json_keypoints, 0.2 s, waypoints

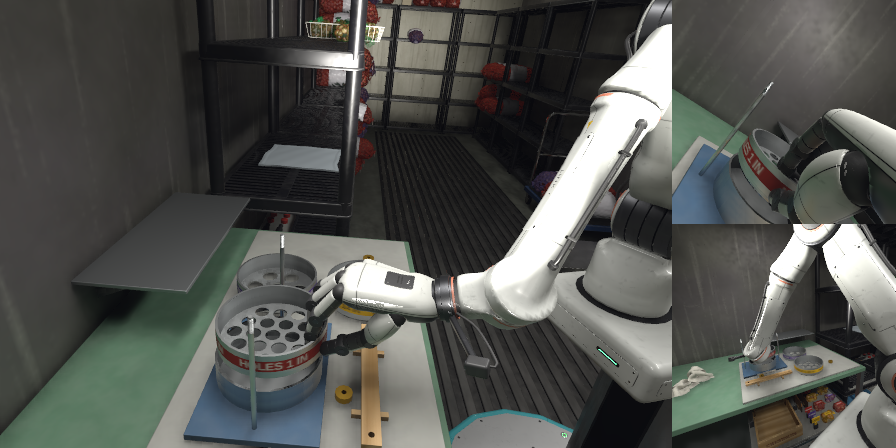R 694 44 127, 47 -28 -84, 74 -38 55, 1, tips 22 57 175, 29 81 178, 6 77 179, -18 86 172, -39 90 154. Base. Camera 817 531 571, -23 -87 -43, -97 23 6
{"arm": {"points": [637.8, 77.3, 227.0, 686.7, 47.5, 121.1, 702.1, 39.6, 132.4], "thumb": [21.9, 57.0, 175.5], "index": [29.4, 81.4, 178.0], "middle": [6.0, 76.6, 178.5], "ring": [-17.8, 86.0, 172.1], "little": [-39.2, 89.7, 154.5]}, "base": [0.0, 0.0, 0.000]}

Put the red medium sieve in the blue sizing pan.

{"arm": {"points": [641.0, 74.5, 218.5, 693.2, 45.2, 114.0, 708.0, 38.0, 125.3], "thumb": [22.5, 76.7, 167.9], "index": [28.9, 69.8, 174.0], "middle": [6.3, 69.2, 174.8], "ring": [-17.7, 84.3, 171.5], "little": [-39.2, 89.5, 154.4]}, "base": [-0.2, -0.1, 0.000]}
